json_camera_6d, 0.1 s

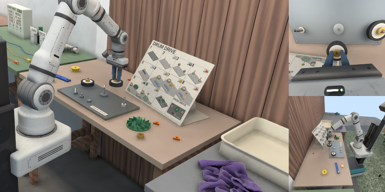R -148 -93 1750, -10 91 40, -78 -32 54, 22. Camera 706, 11 -91 -39
{"arm": {"position": [-0.148, -0.093, 1.750], "rotation": [-0.623, 0.255, -0.739, -0.776, -0.321, 0.543], "gripper": 0.022}}

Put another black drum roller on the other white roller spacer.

{"arm": {"position": [-0.127, -0.080, 1.697], "rotation": [-0.649, 0.239, -0.723, -0.754, -0.331, 0.567], "gripper": 0.000}}
